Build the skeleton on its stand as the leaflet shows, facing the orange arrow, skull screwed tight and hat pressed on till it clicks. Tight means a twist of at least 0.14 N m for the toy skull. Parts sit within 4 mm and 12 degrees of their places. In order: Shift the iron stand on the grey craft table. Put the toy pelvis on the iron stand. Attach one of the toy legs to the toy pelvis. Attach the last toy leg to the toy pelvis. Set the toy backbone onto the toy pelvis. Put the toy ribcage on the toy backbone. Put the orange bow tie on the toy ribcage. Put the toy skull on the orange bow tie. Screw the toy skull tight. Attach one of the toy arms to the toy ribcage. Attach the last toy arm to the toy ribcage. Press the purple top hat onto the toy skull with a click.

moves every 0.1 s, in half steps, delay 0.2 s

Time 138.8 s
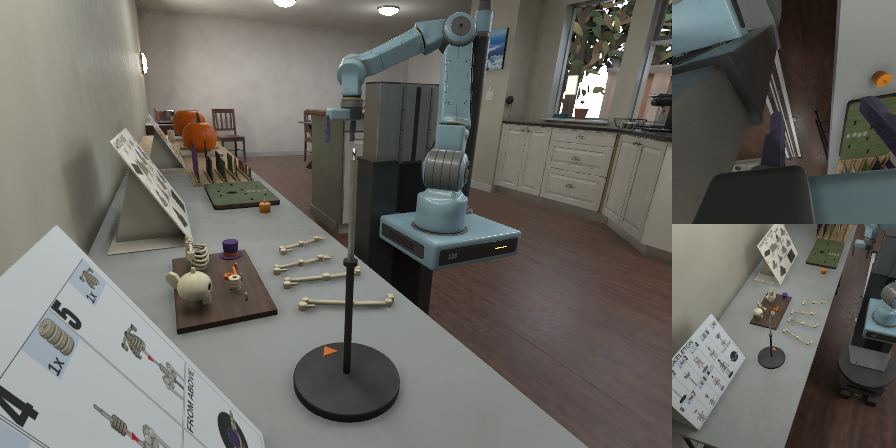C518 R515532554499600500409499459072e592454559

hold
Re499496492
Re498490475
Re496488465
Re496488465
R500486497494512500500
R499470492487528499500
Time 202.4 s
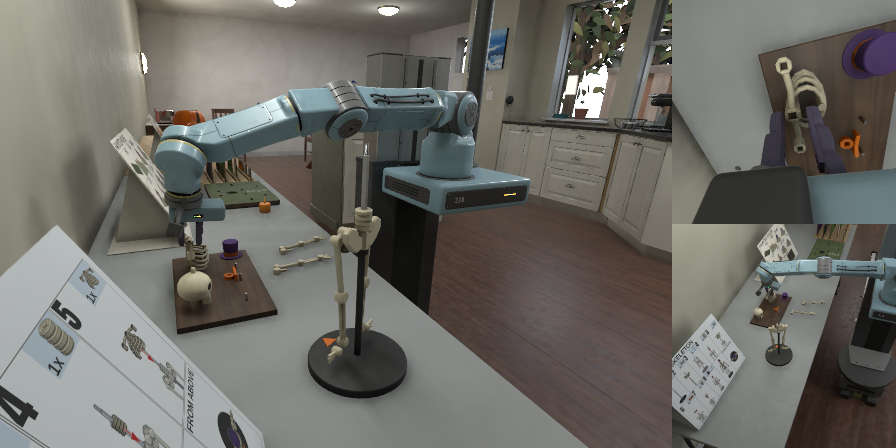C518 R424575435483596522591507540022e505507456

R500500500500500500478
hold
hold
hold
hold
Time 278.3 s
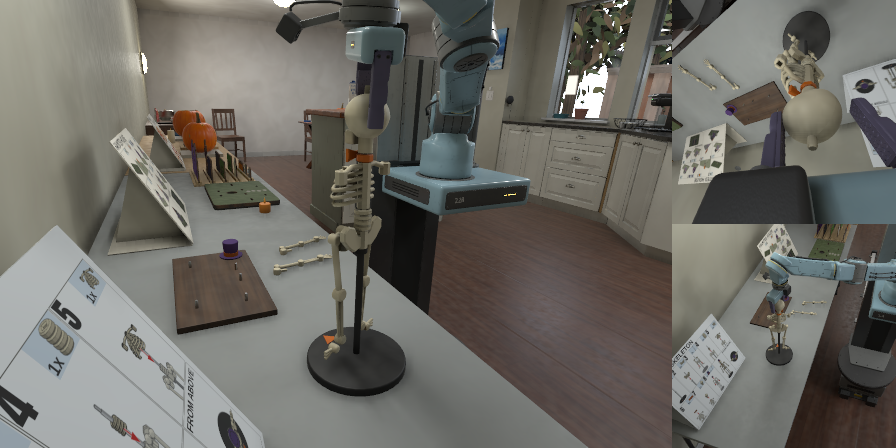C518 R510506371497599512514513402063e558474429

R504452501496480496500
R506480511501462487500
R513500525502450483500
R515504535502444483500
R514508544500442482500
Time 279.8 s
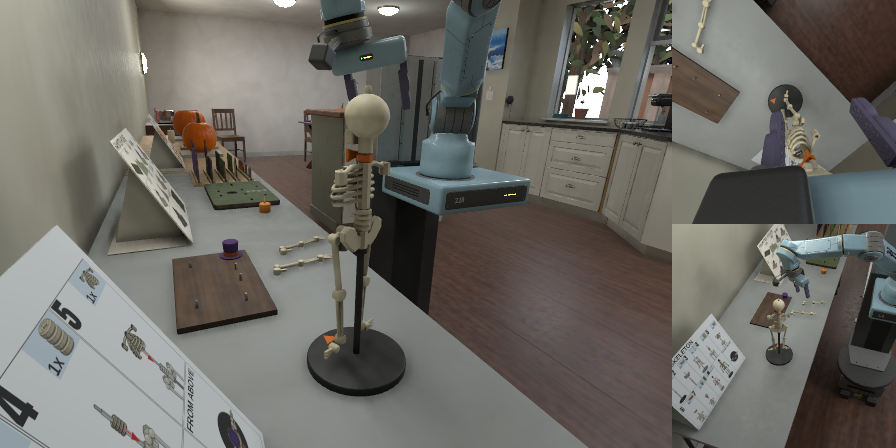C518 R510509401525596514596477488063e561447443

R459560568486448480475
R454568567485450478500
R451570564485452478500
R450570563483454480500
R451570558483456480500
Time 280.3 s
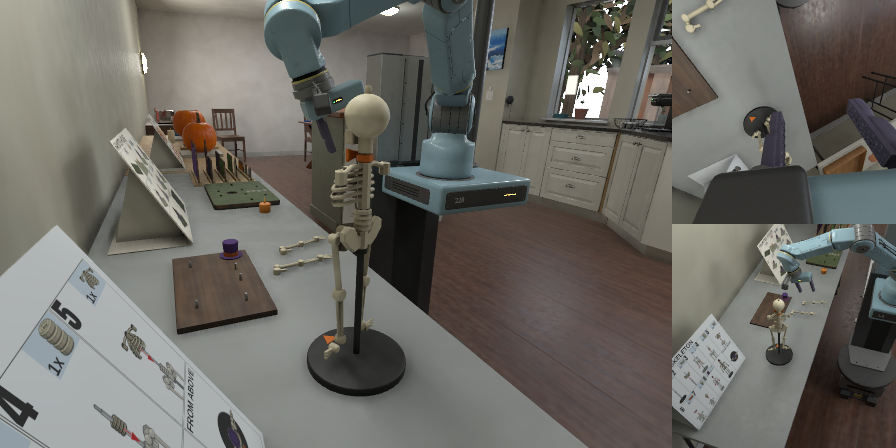C518 R501524418535592516586462534056e549447448

R451572558482456481500
R451574555480456480500
R452576557479454479500
R454578555477454477500
R455578554475454477500
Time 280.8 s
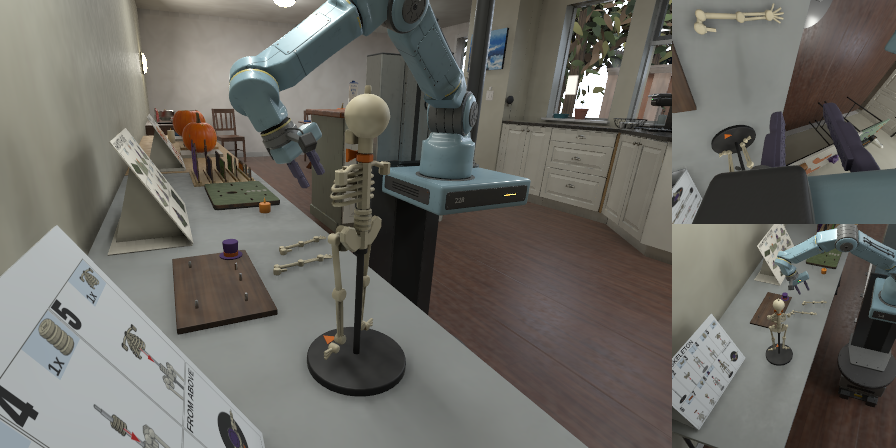C518 R487544434545587518554457572038e528457453

R459580552473452476500
R466578550470452476500
R470574549469454475500
R475576550469456475500
R480574547469458475500
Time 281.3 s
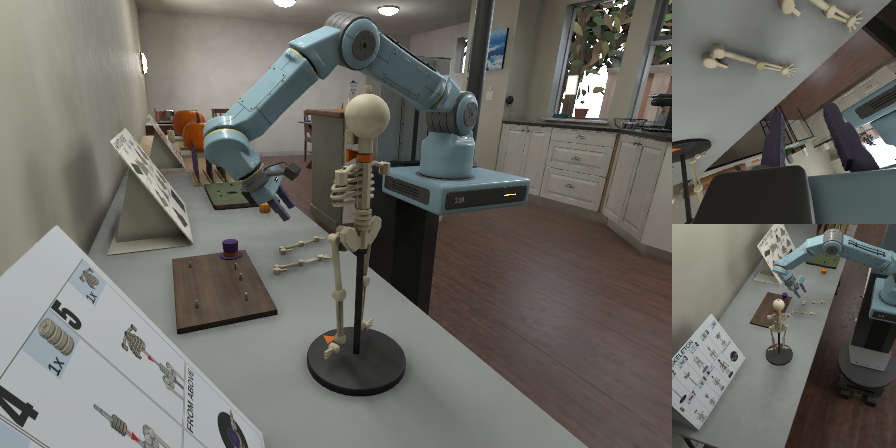C518 R476565449556581520507471596038e508474463

R488558535473466482500
R493540526479476487500
R498522514490486494500
R499508504497496497500
hold
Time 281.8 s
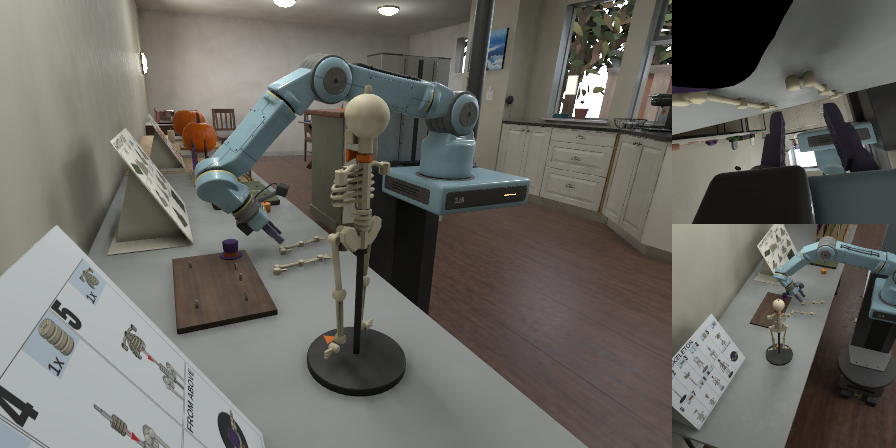C518 R471582460564574521470499595038e496491472

hold
R504512501
R511524502
R513528503
R510524504
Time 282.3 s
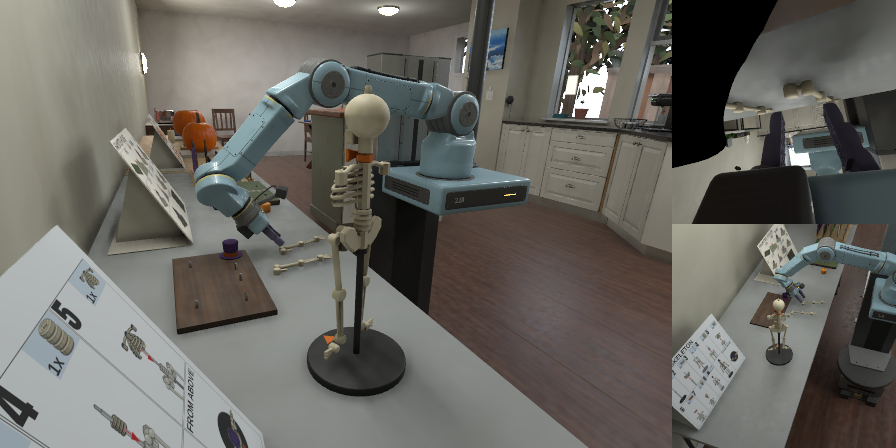C518 R471584460564574521469501595038e495493473

R504516504
R502508504
R500504503
hold
R500500500500500500462
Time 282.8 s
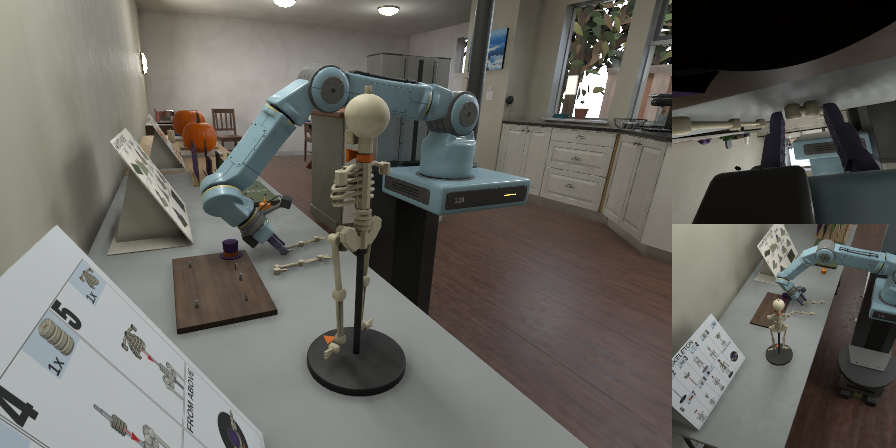C518 R474590461564574521469501595038e495495472

hold
hold
hold
R500498500
R500492500
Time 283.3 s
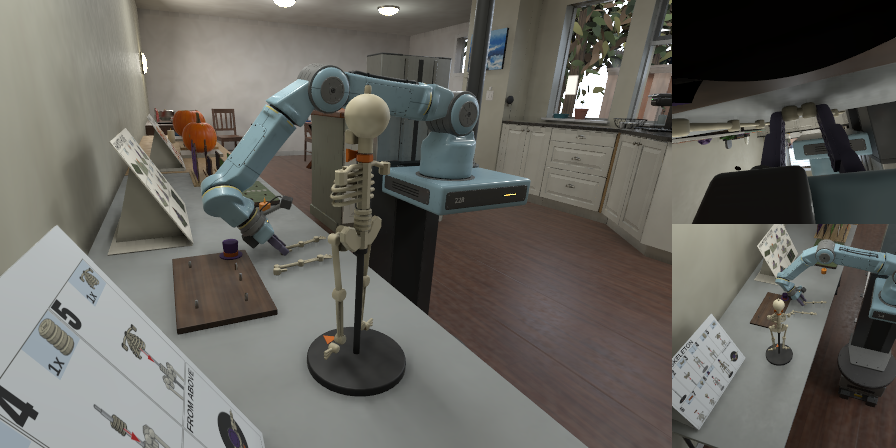C518 R474590461564574521469501595031e495495472

R500484500
R500470500
R500462500
R500474500
hold
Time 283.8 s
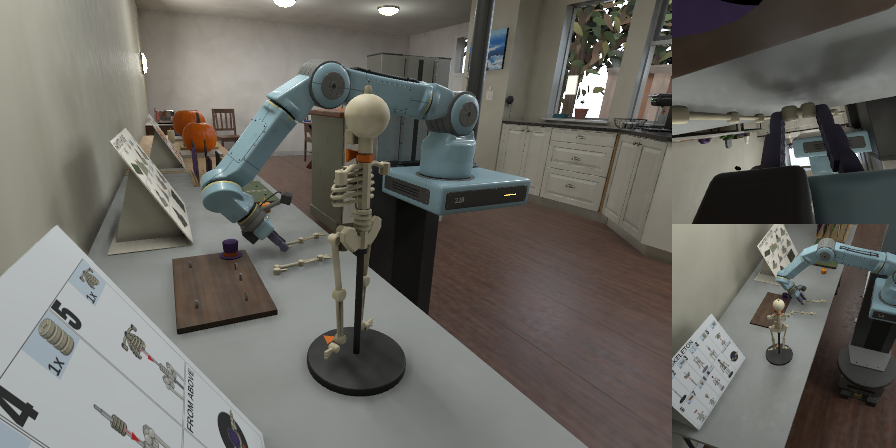C518 R474586461564574521469501595031e496492473

hold
hold
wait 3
R500502500
hold
hold
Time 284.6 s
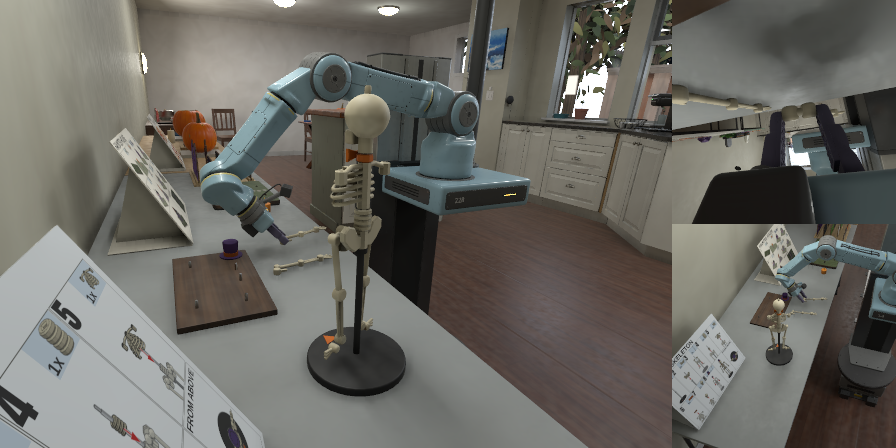C518 R474583461564574521469501595031e496489473

hold
R499478499506504514500
R500454494513510528500
R506434484515516540500
R513426474519520548500
R521422465519524551500
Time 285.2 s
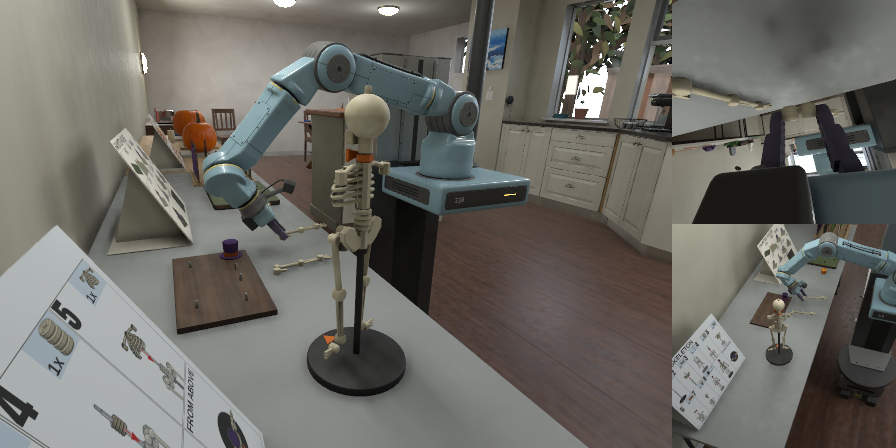C518 R474577461555580522474491596031e503476469

R526426459516524551500
R527430452513526554500
R531432447510526555500
R533436444509526553500
R535440443506526553500
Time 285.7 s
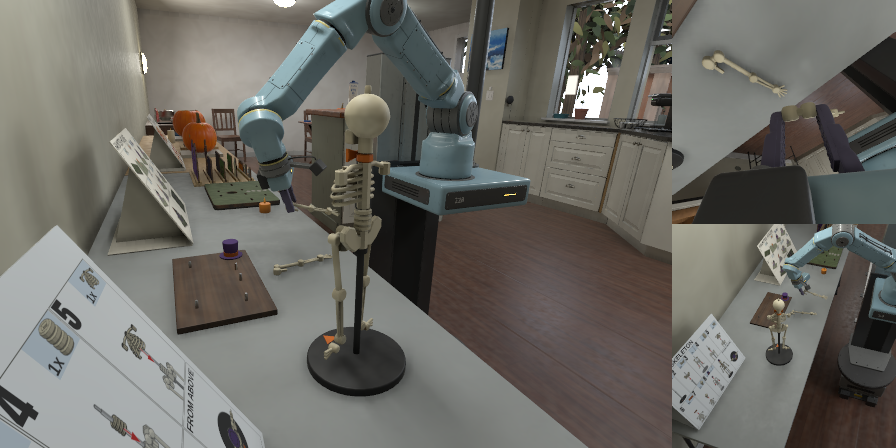C518 R479558451521594526503473596031e525455458

R535444440505526552500
R536444438502526552500
R540442434498524554500
R542442428495524554500
R544442424493522550500
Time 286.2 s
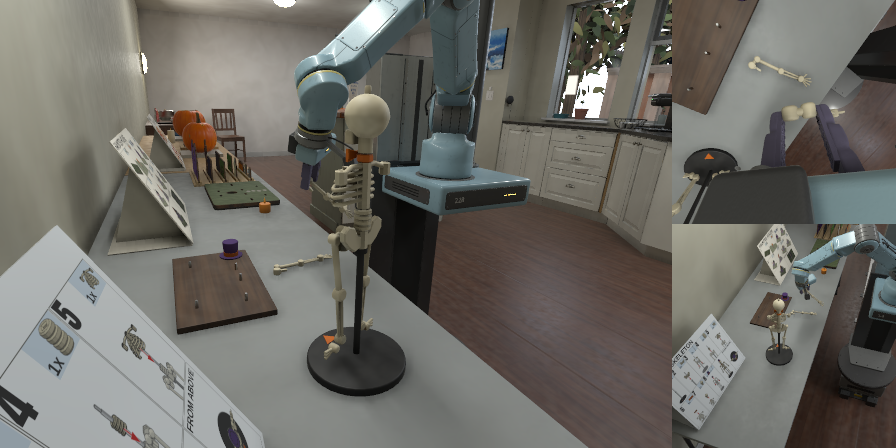C518 R490540433476592531543481589031e566445443

R543444421492520549500
R544446424493518544500
R542448420492514539500
R542452417492512533500
R539454417492510527500
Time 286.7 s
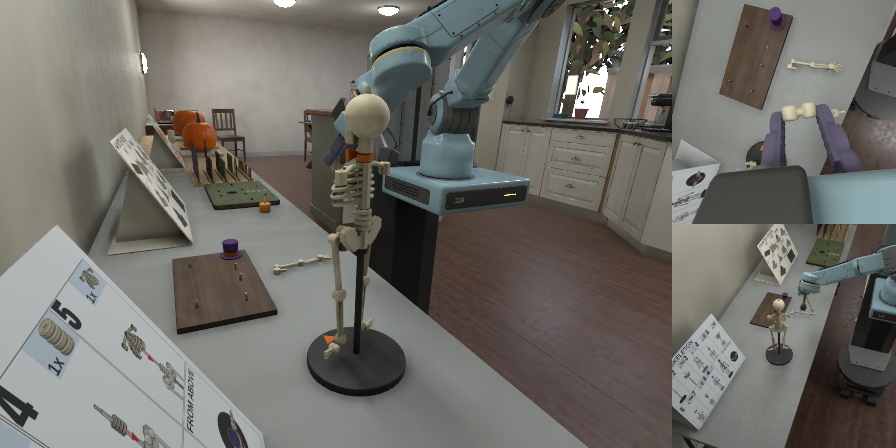C518 R500526414446578532560508580031e592453436

R537460413494506519500
R536466409498502511500
R534478404
R531492405499500501500
R525502421
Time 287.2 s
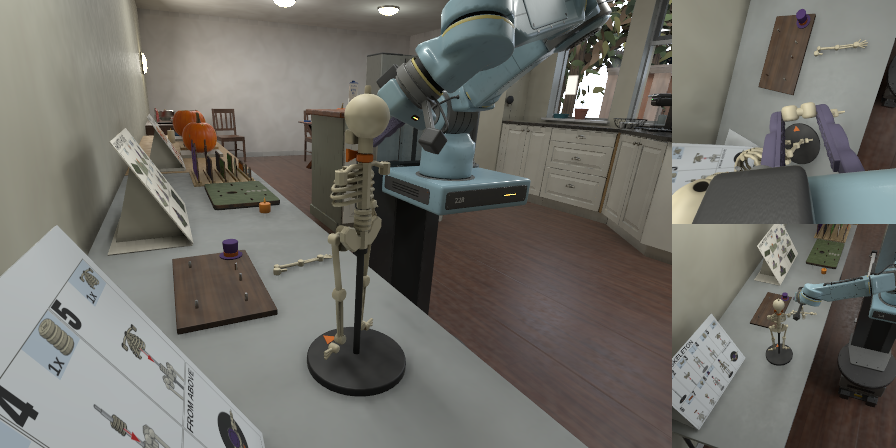C518 R512514391433566532562527574031e603465431

R519506442500500500500
R509506468
hold
hold
hold
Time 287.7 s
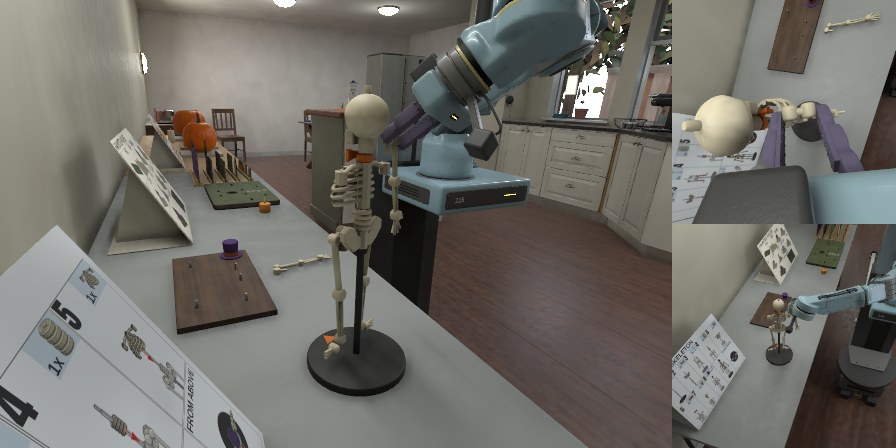C518 R518513372432566532562528574031e595476426

R497504497
R494508495501498499500
R494510495
R497508497500498500500
R501506499
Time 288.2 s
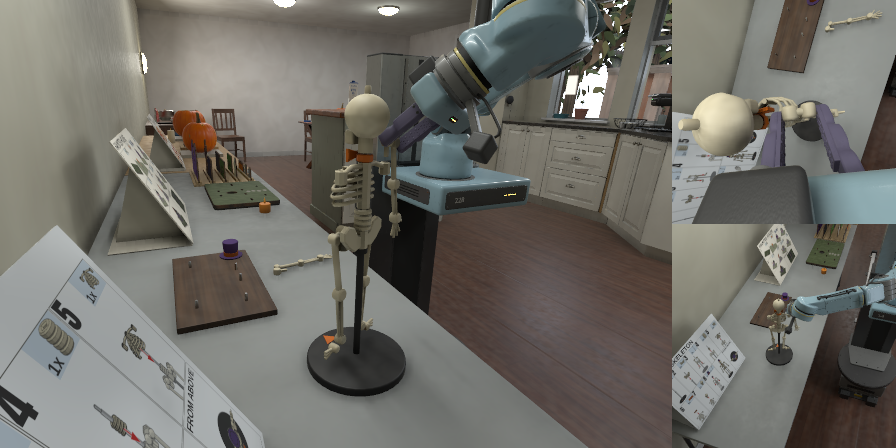C518 R517514372432566532561527574031e594476425

R503506500
R500508500
R500510500
R500510500
R500510500
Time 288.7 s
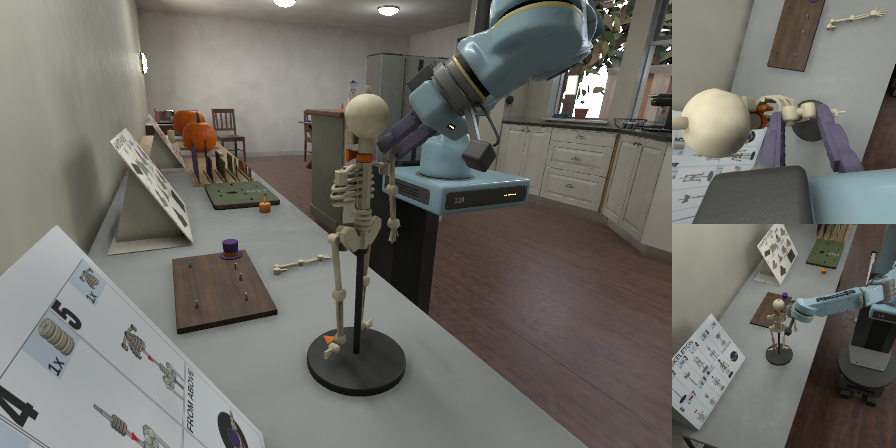C518 R517516371432566532561527575031e594477425

R500510500
R500508500
R500504500
hold
hold
